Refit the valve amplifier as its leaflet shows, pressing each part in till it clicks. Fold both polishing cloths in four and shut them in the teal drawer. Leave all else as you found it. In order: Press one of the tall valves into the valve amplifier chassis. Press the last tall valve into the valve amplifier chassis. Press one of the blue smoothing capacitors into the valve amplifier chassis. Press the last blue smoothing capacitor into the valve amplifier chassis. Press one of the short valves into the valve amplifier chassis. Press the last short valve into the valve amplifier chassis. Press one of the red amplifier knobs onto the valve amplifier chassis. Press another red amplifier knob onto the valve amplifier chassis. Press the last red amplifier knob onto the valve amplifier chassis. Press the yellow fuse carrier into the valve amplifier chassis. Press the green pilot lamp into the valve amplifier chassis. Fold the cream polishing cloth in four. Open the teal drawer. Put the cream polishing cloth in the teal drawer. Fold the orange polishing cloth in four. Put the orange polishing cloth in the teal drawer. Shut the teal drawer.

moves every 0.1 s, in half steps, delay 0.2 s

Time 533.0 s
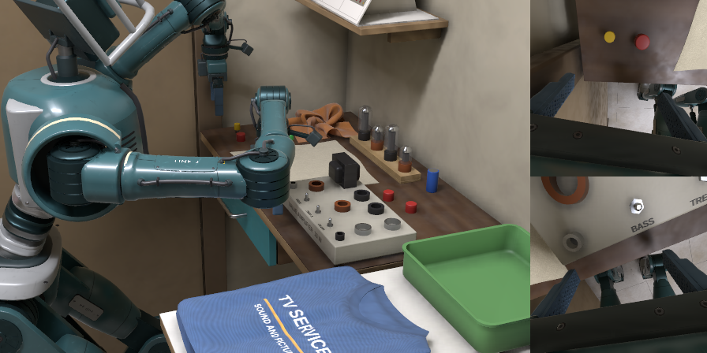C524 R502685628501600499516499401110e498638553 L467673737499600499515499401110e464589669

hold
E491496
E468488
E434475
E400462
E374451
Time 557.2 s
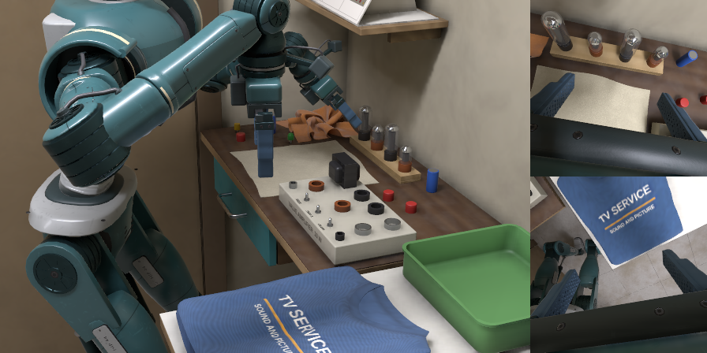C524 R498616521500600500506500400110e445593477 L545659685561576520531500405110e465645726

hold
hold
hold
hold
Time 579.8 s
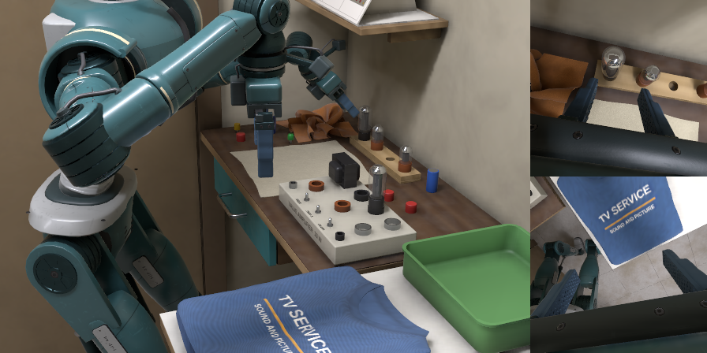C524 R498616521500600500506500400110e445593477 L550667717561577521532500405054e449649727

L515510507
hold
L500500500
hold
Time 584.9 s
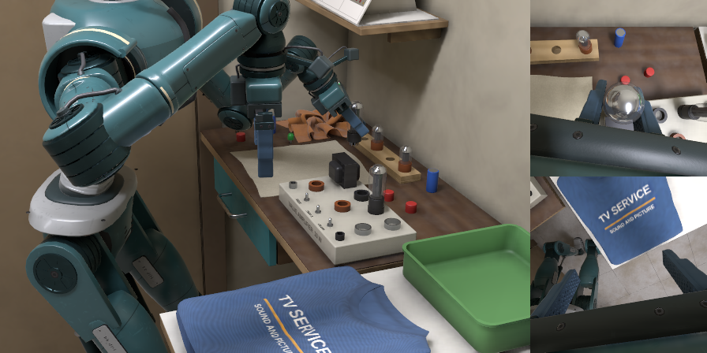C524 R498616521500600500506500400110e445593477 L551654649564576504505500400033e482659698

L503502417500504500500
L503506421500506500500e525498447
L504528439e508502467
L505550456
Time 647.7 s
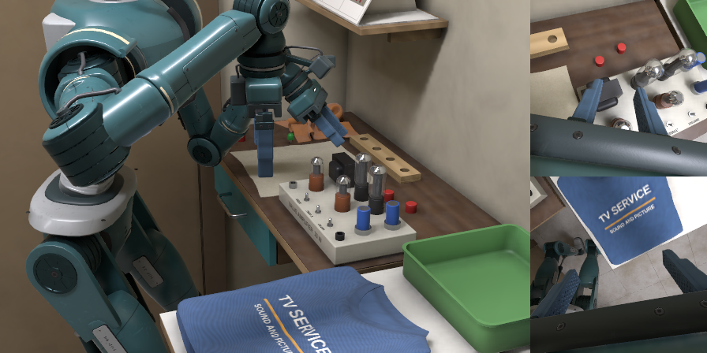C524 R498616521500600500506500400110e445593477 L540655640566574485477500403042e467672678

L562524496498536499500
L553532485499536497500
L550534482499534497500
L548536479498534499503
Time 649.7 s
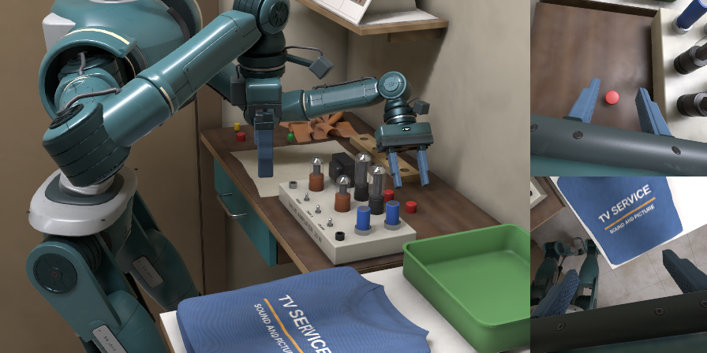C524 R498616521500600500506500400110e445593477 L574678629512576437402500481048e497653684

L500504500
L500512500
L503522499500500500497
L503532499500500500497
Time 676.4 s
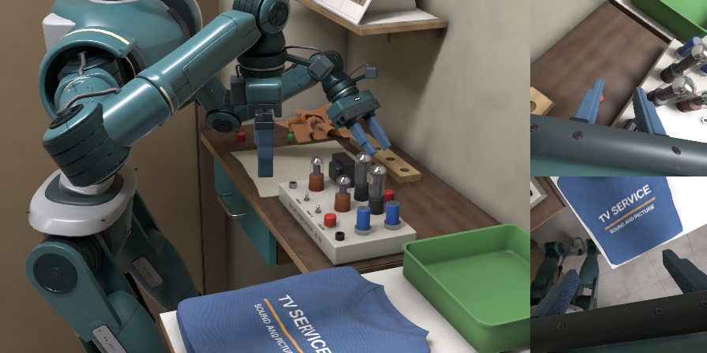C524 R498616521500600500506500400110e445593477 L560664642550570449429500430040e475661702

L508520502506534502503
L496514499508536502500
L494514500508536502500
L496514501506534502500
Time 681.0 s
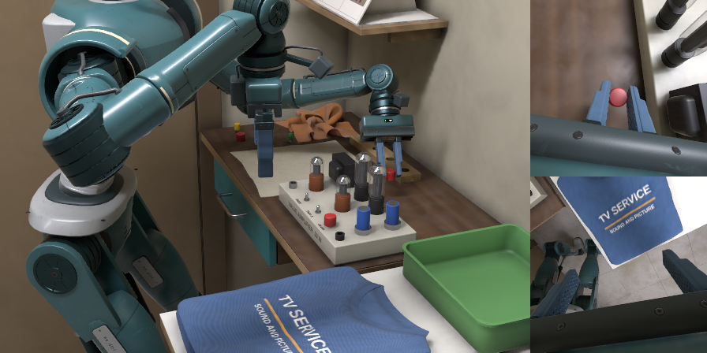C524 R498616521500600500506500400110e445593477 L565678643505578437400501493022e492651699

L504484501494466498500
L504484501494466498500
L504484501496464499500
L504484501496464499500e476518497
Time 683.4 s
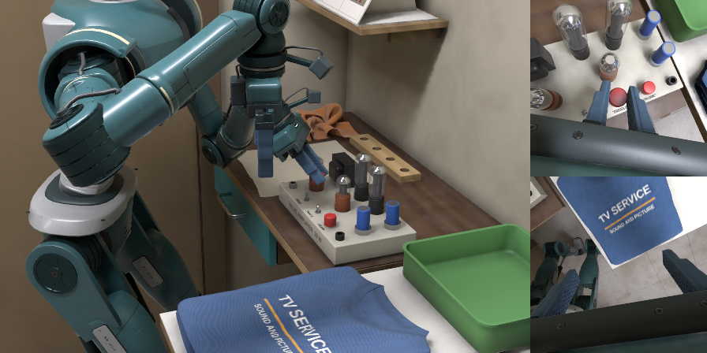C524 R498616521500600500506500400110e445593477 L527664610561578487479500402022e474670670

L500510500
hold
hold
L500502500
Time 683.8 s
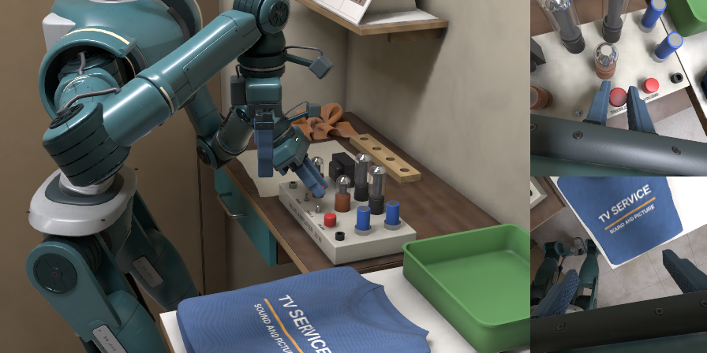C524 R498616521500600500506500400110e445593477 L527671608560579487480500402022e471672671

L501508498
L501514498
L501518498
L501520498
L501520498
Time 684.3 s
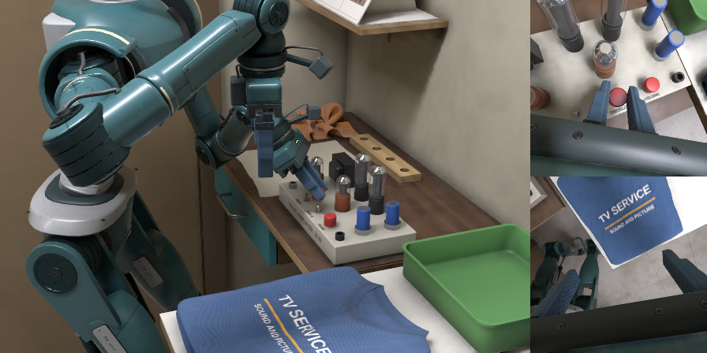C524 R498616521500600500506500400110e445593477 L527672608561579487480500402022e471672672

L500516500
L500512500
L500506500
hold
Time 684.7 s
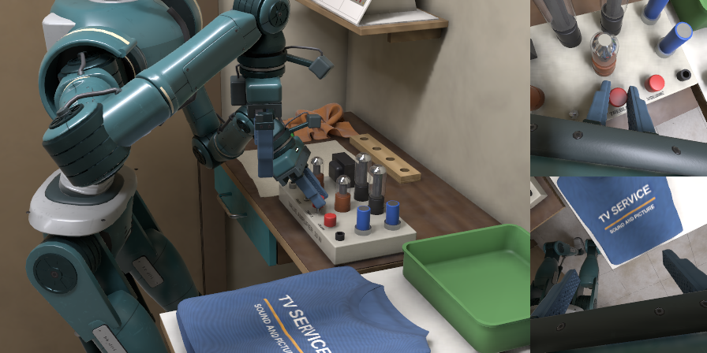C524 R498616521500600500506500400110e445593477 L527676608561579488480500402022e469672673

hold
L500502500
L500506500499500502500
L500510500
L500512500501500503500
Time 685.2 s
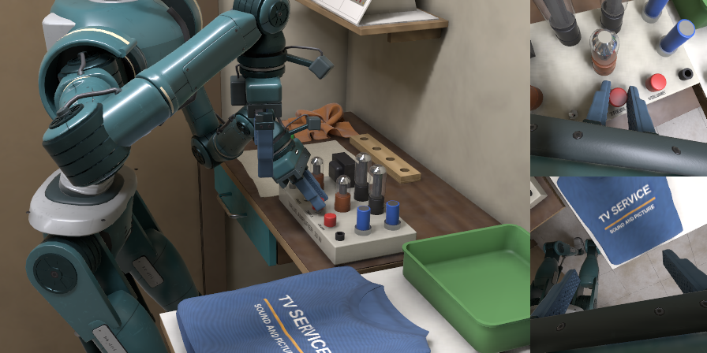C524 R498616521500600500506500400110e445593477 L527677608561579487480500402022e468673674

L500512500
L500514500
L499518502501500503500
L497524501501500504500
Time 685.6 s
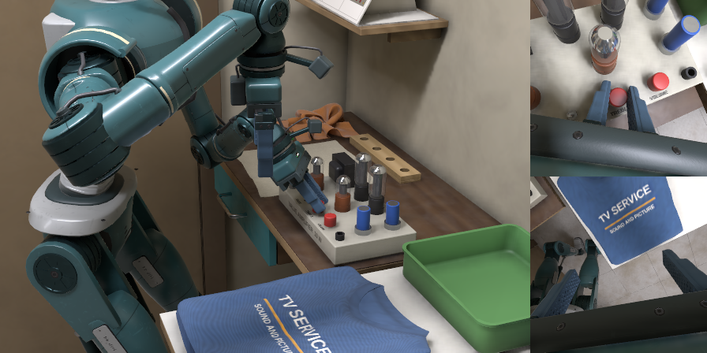C524 R498616521500600500506500400110e445593477 L527678608560579488480500402022e468673674

L497526501
L497530501e500500506
hold
hold
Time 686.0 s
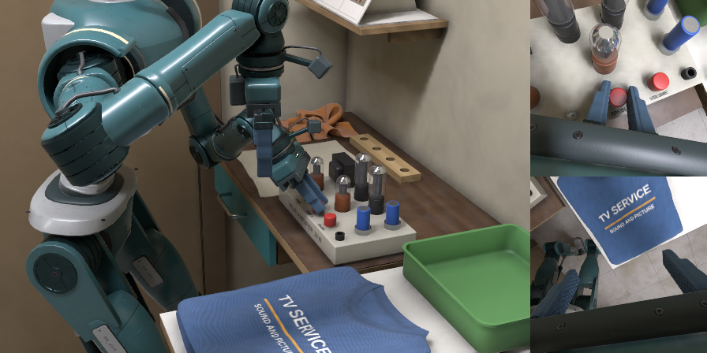C524 R498616521501600500506500400110e445593477 L527679608560579487480499402022e467673674

hold
L500520500
L500512500503500505500
L500504500501500503500
L500498500502500501500
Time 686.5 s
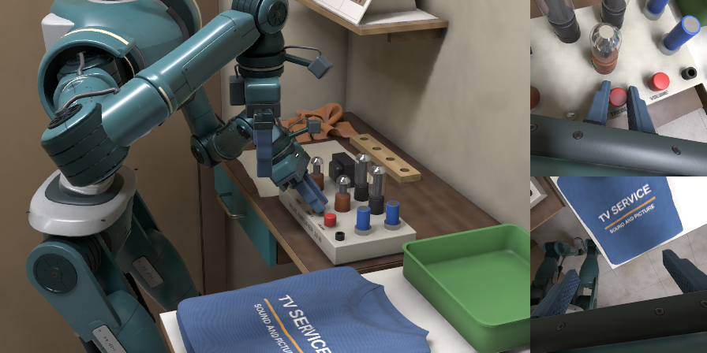C524 R498616521501600500506500400110e445593477 L527679608560579487480499402022e468673675

L500496500
hold
L500496500501500498500
hold
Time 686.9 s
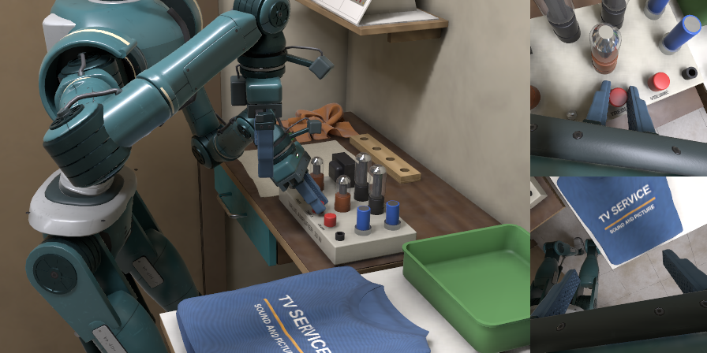C524 R498616521500600500506500400110e445593477 L527679608560579488480500402022e468673674

hold
L500498500501500498518
L500500500
hold
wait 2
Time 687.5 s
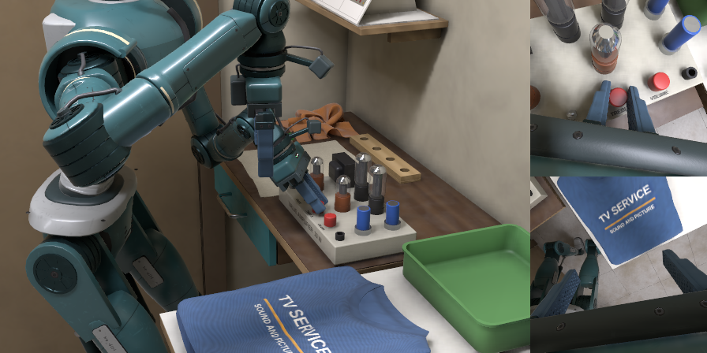C524 R498616521500600500506500400110e445593477 L527679608560579487480499402022e468673675

hold
hold
hold
R500496500 L500496500
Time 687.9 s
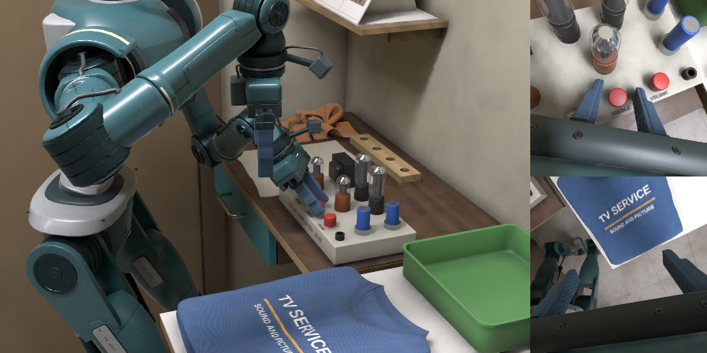C524 R498616521500600500506500400110e445593477 L527679608561579487480500402040e468673675

R500484500e500484500 L500484500e502484501
R500468500e500466500 L500468500e502466501
R500454500e500456500 L500456500e503456499
R500448500e504456501 L500450500e504456495
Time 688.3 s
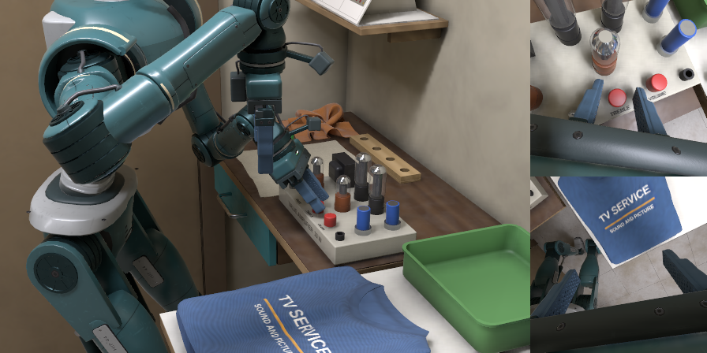C524 R498613521500600500506500400110e445592477 L527676608561579488480500402040e468672674

R500452500e504458501 L500450500e504458495
R500460500e500460500 L500458500e501460498
R500462500e500460500 L500462500e498460499
R500460500e500458500 L500462500e498458499
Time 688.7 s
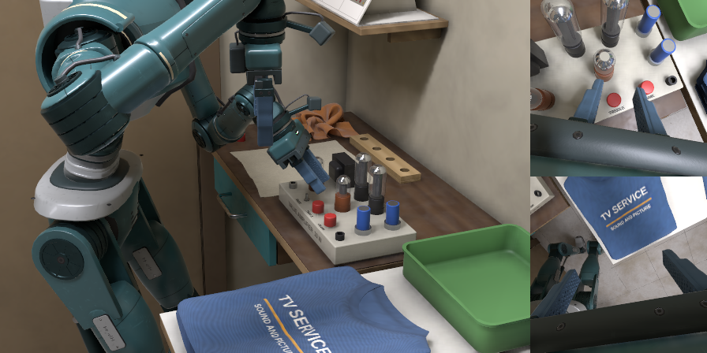C524 R498603521500600500506500400110e446582477 L527666608561579488480500402040e469663674

R500460500e500458500 L500460500e500458500
R500468500e498462499 L500468500e497460503
R500480500e496470499 L500482500e494468505
hold
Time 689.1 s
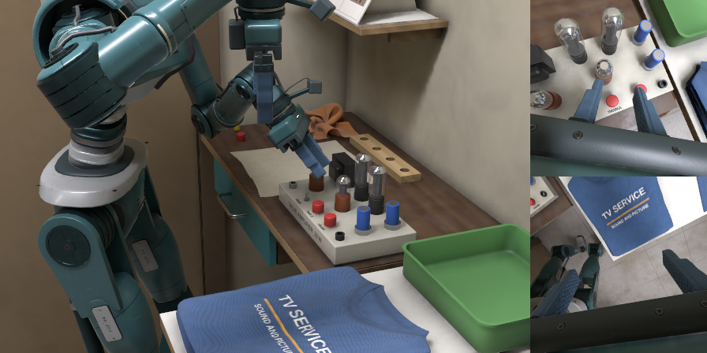C524 R498595521500600500506500400110e446574477 L527657608561579488480500402040e469654674

hold
hold
hold
L500498519500496500500
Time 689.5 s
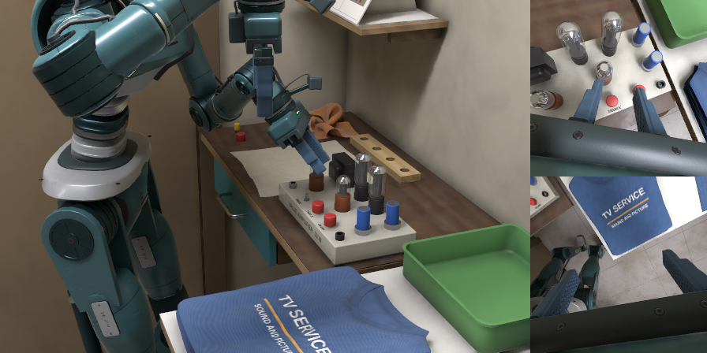C524 R498593521500600500506500400110e445570477 L527657608561579488480500402040e468650675

L502498542500492500500
L502498568501488498500
L503500585499486497500
L505500594499484497500
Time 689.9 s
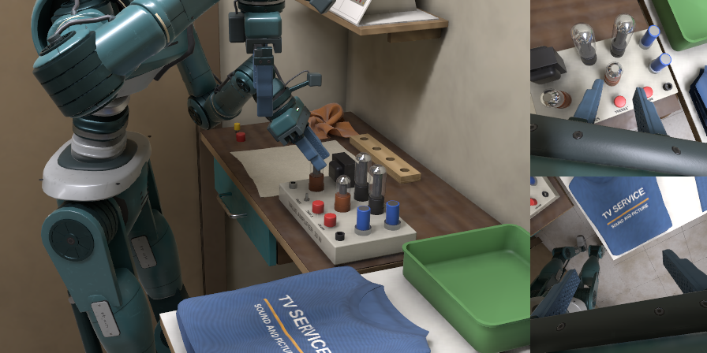C524 R498593521500600500506500400110e445570477 L527656613561579490484500401040e467650677

L504500595501482498500
L505502592501480498500e474484565
L505506592501480498500
L507512592501480498500
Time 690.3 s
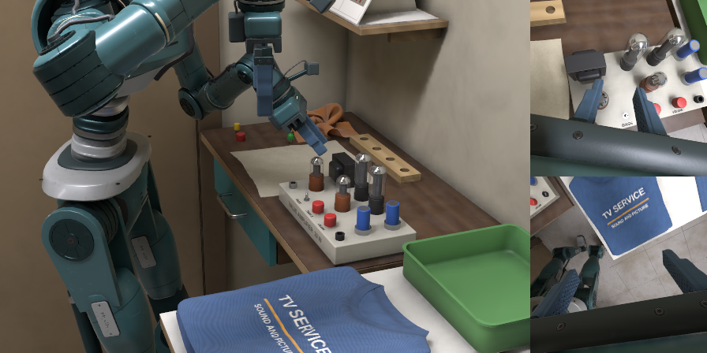C524 R498593521500600500506500400110e445570477 L528656633563577497496500400040e461649690

L509518593501478498500
L511522593500476500500
L510522589500478500500
L509518572500482500500
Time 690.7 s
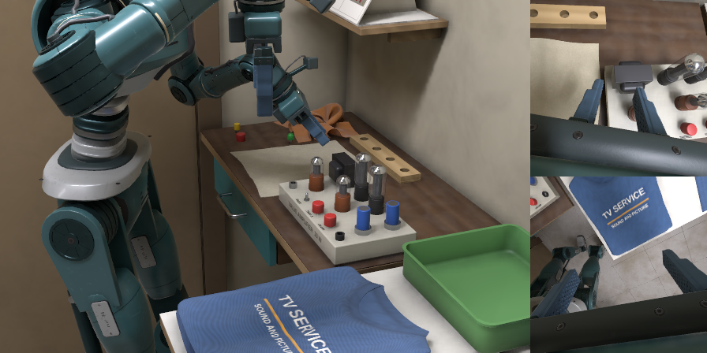C524 R498593521500600500506500400110e445570477 L530659652564577507511500401040e454645703

L505514552502486501500
L504508528
hold
hold
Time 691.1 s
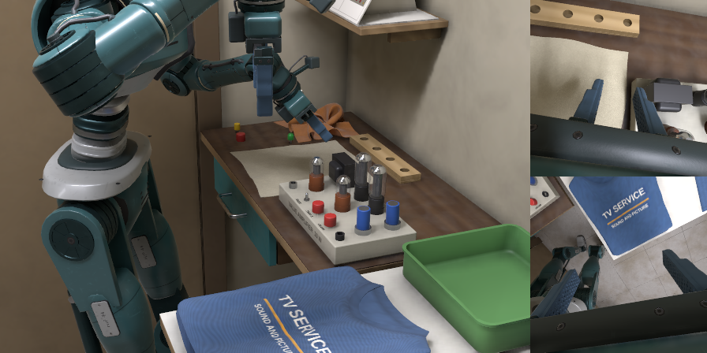C524 R498593521500600500506500400110e445570477 L532663666562577515523500403040e448641710

hold
Le494508492
L501498498e478522468
Le464532447
R500500500 L499500497498500499500e461534436
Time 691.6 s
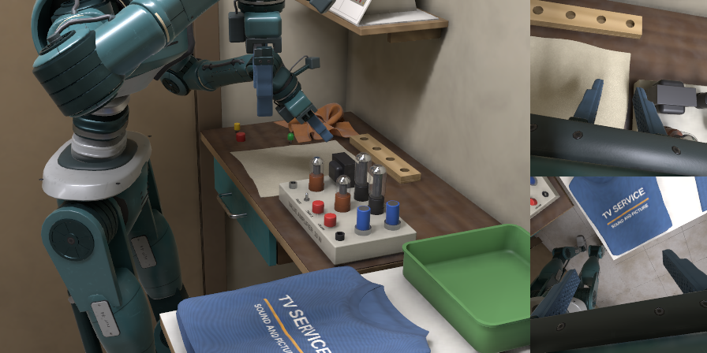C524 R498593521500600500506500400110e445570477 L532663666562577515523500403040e448641710

Le462532432
L501500498e466530429
Le469524424
Le471520424
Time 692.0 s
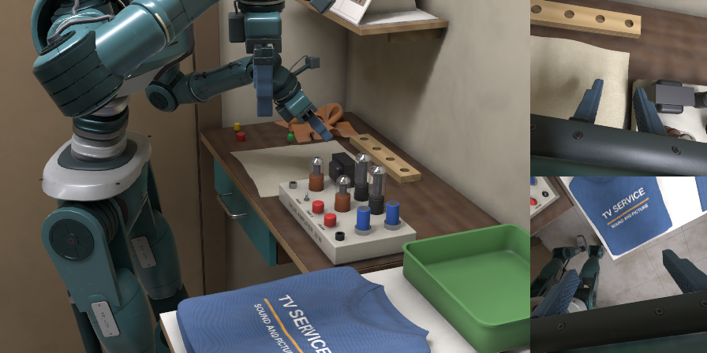C524 R498593521500600500506500400110e445570477 L532663666562577514523499403040e440648698

L500500500e482512449
Le493504477
hold
hold
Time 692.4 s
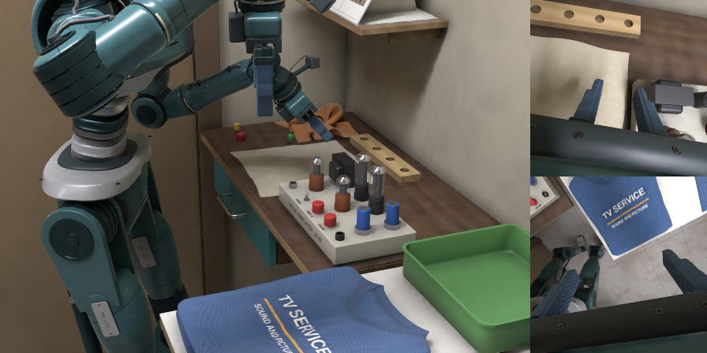C524 R498593521500600500506500400110e445570477 L532663666562577515523500403040e434652684

hold
L492506519500496500500
L481514540500492500500
L470524564500488500500
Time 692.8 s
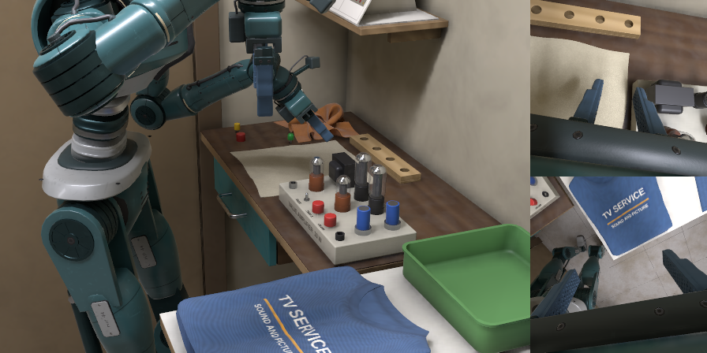C524 R498593521500600500506500400110e445570477 L532663666562577515524500403040e434652683

L463530581500484500500
L460532590500482500500
L459532592500482500500
L460532590500480500500
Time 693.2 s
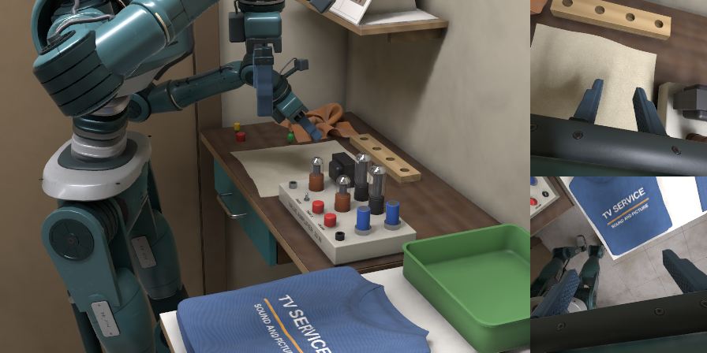C524 R498593521500600500506500400110e445570477 L525668681560577521533500406040e425649688

L458532589500480500500
L450528587500484500500
L447520578500486500500e442462518
L462510547e462474513
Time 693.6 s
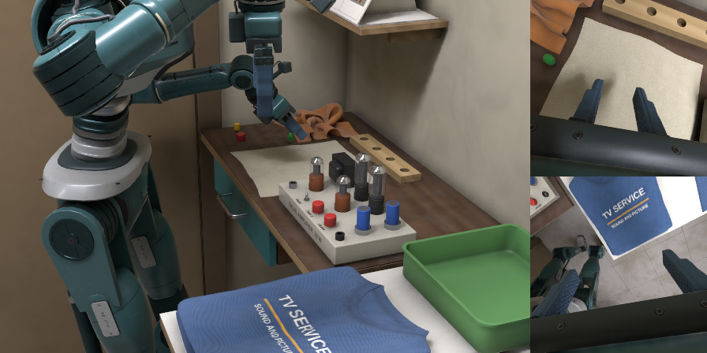C524 R498593521500600500506500400110e445570477 L516675700557577529545500411040e413644692

L486504517
hold
hold
hold
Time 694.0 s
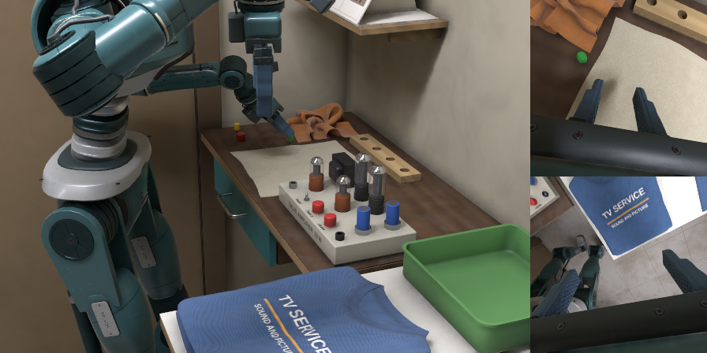C524 R498593521500600500506500400110e445570477 L510677708556577531549499413040e405638695

hold
L468502528500496500500
L437504556500492500500
L422506568500490500500
L422506570500490500500
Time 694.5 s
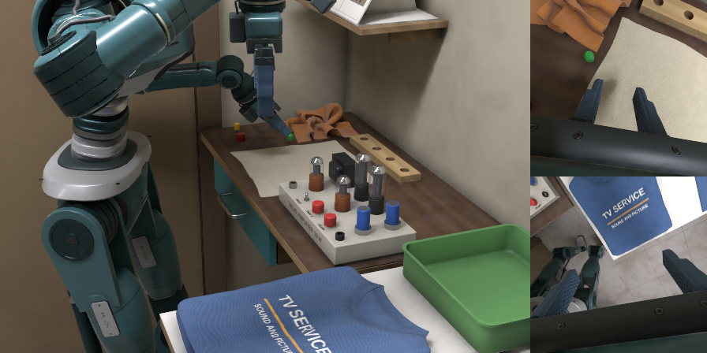C524 R498593521500600500506500400110e445570477 L506677712555577532551500414040e403637695

L424506571500490500500
L426506569500490500500
L439504556500492500500e464468481
L456502541e476488470
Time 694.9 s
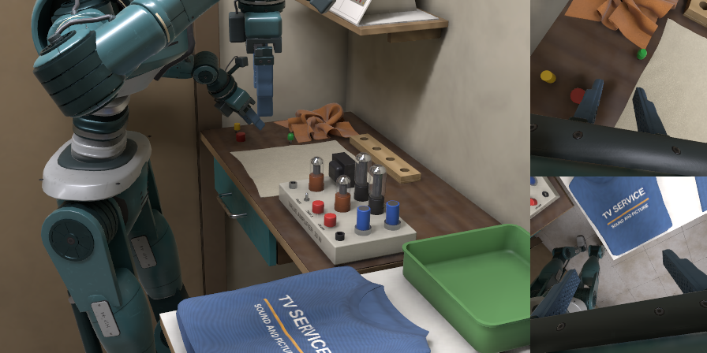C524 R498593521500600500506500400110e445570477 L490678727553577536557500418040e389625696

L477502520502498501500e490498478
hold
L500500500500498500500
L500500500
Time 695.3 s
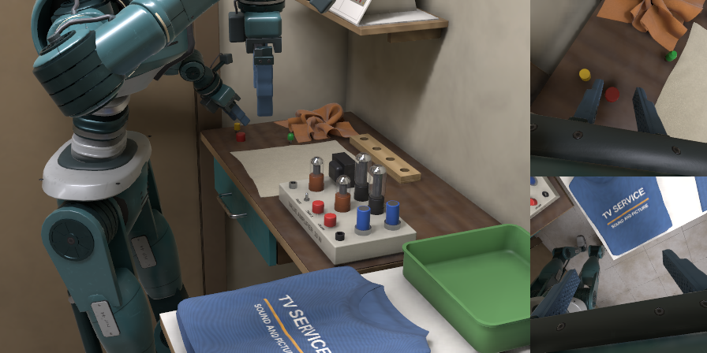C524 R498593521500600500506500400110e445570477 L482678734552577538559500419040e384620692

L500500500
L501508503
L503516503500500500496
L503526505
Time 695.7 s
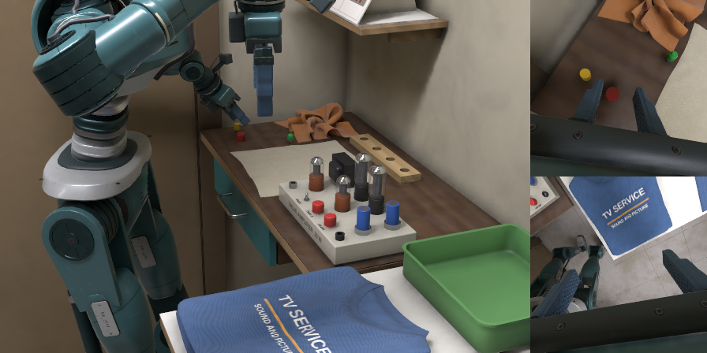C524 R498593521500600500506500400110e445570477 L482679734552577538560500420040e384620692

L503532505
L505536506
L505536506
L501530503
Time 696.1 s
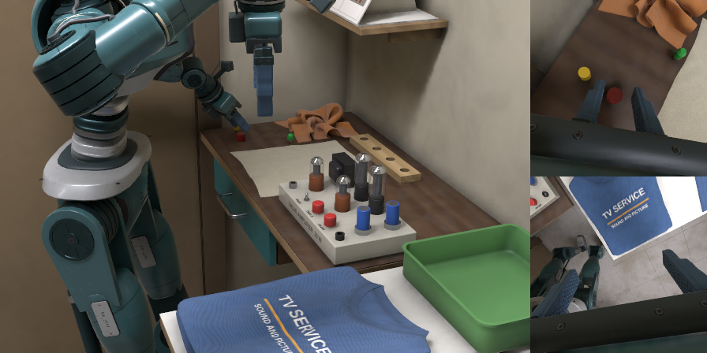C524 R498593521500600500506500400110e445570477 L483684735552577538560500420036e385622691

L500522500
hold
hold
L500500500
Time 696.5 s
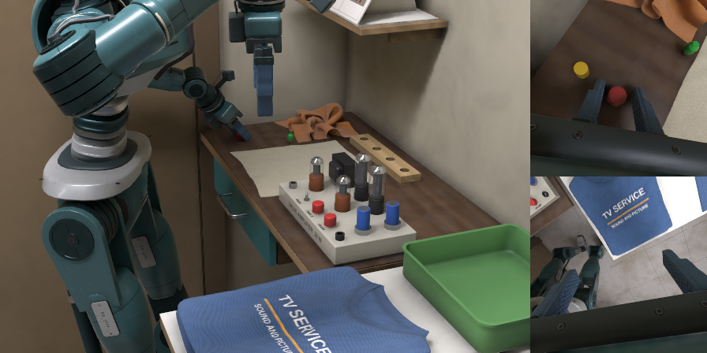C524 R498593521500600500506500400110e445570477 L483690736552577538560500420036e388625691

hold
L500500500500500500464
hold
hold
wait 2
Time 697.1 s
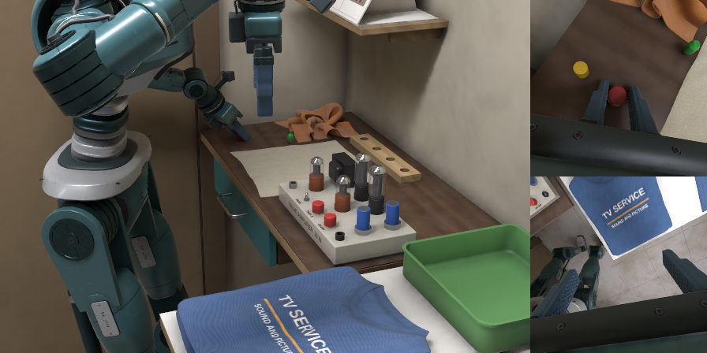C524 R498593521500600500506500400110e445570477 L483690736552577538560500420024e388626690

hold
Le497490516
Le496474541
L497500501e497462558
Le500458561
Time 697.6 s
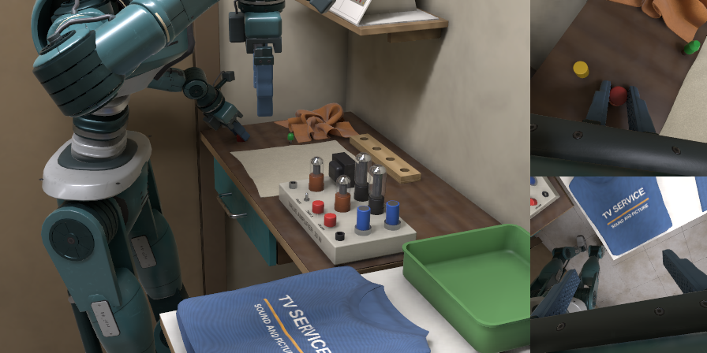C524 R498593521500600500506500400110e445570477 L483690736552577538560500420023e388625692

Le506458561
Le511458560
L498496499e512458556
L499480497e507458544
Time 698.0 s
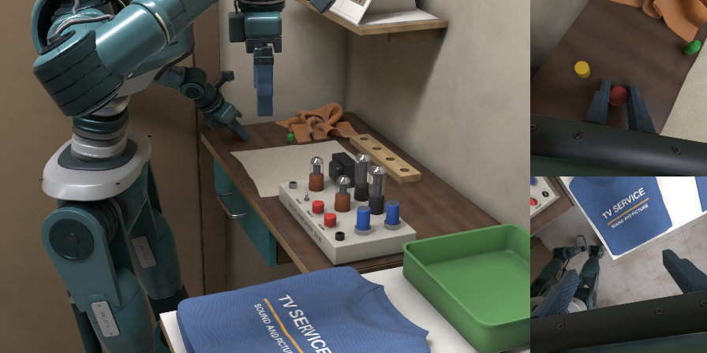C524 R498593521500600500506500400110e445570477 L483690736552577538560500420023e388617704

L502462492e497466524
L513450477500502500500e496484507
L529450459502506501500e501500503
L546466441500510500500
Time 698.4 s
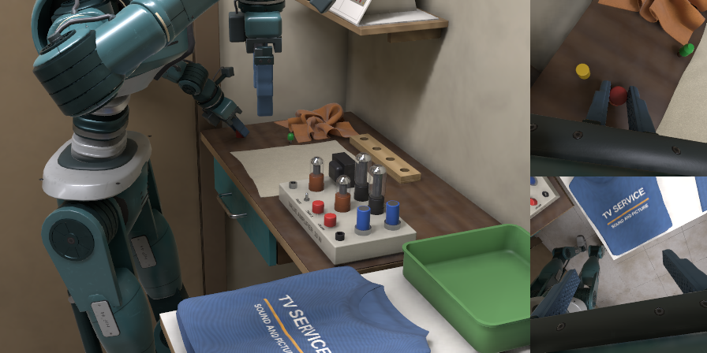C524 R498593521500600500506500400110e445570477 L483686735552577538560499420023e389608713

L558480428500512500500
L562486423500514500500
L562486423500514500500
L557486417500514500500
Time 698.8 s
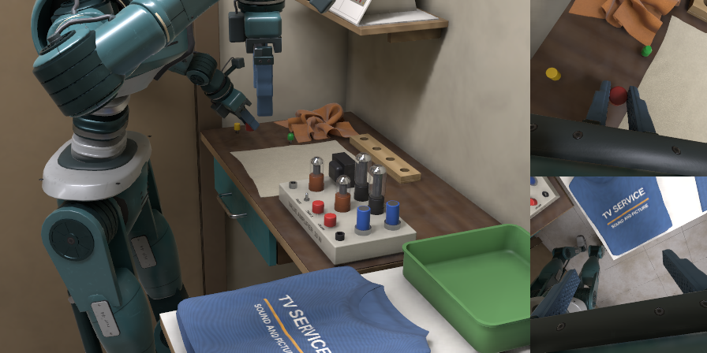C524 R498593521500600500506500400110e445570477 L492679724554577535555500416023e392612713

L549486415500514500500e549548503
L542486412500516500500e548544500
L538484409500516500500e549546492
L537484407498516499500e550550482
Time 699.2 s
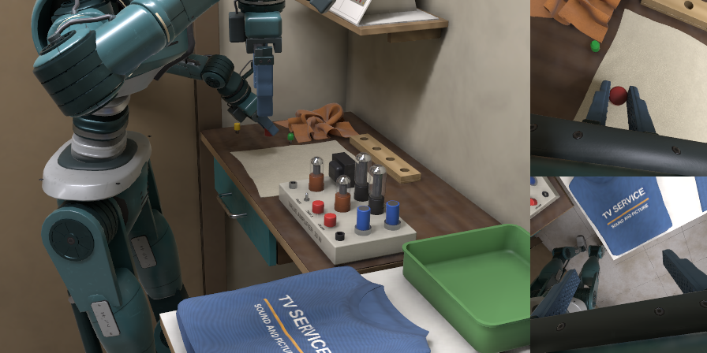C524 R498593521500600500506500400110e445570477 L502676709557577531547500412023e402623714

L535484408498516499500e553552477
L535484408500516500500e555552471
L531484407500516500500e555550465
L517486405500516500500e545544457
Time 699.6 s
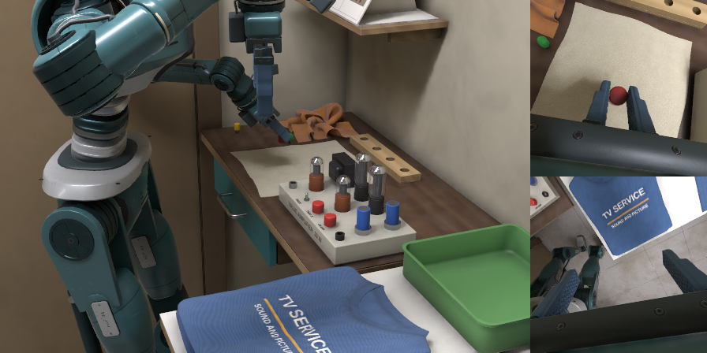C524 R498593521500600500506500400110e445570477 L511672687560577523536500407023e412633711

L503488403500516500500e531538453
L495488402498514499500e522534448
L490488403498514499500e519530445
L491490401500514500500e522530442
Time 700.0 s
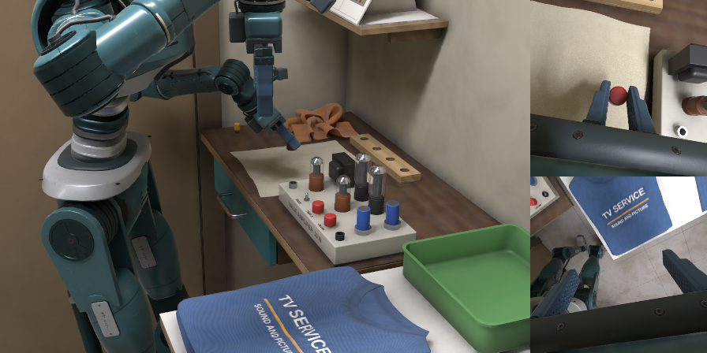C524 R498593521500600500506500400110e445570477 L515669667562577516525501403023e422643702

L497490403500512500500e542528452
L509494402e574526462
L520498408e598522467
L527504412e595518458
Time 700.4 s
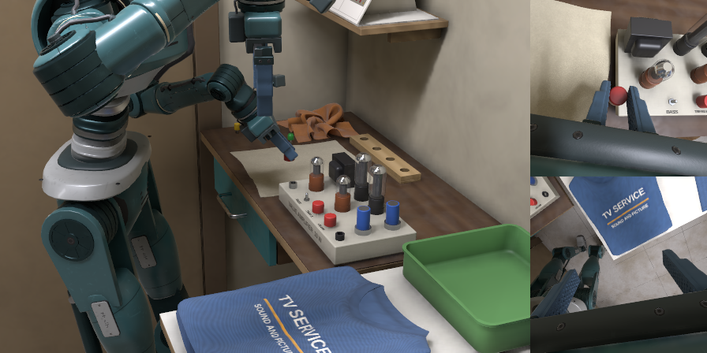C524 R498593521500600500506500400110e445570477 L513667646563577510516500401023e427649690

L530510417e575514448
L530516438e548508454
L526518462
L515512484
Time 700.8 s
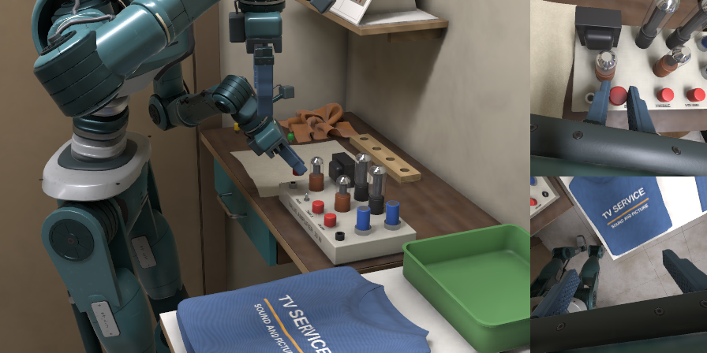C524 R498593521500600500506500400110e445570477 L518668627563577510515500401023e446653681

hold
L500500500
hold
hold
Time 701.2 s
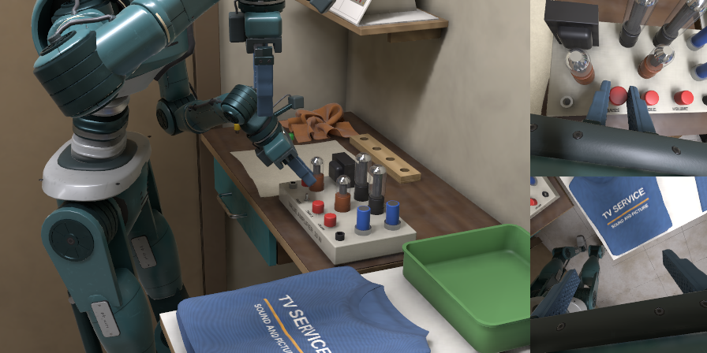C524 R498593521500600500506500400110e445570477 L522670622563577509515500401023e449654677

L499504502
L499510502
L499516504
L499520504
L499520502
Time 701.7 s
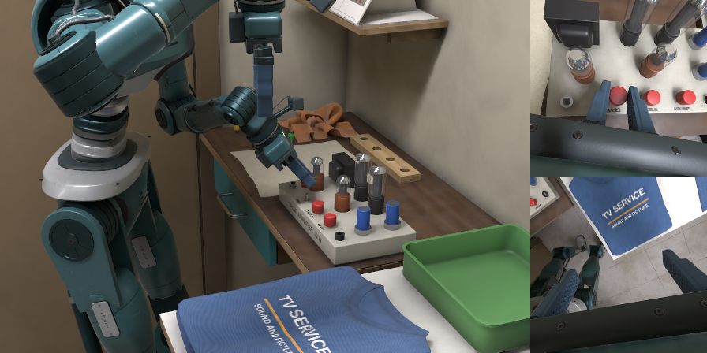C524 R498593521500600500506500400110e445570477 L522671622563577509515499401023e449654677

L500520500
L500516500
L500512500
hold
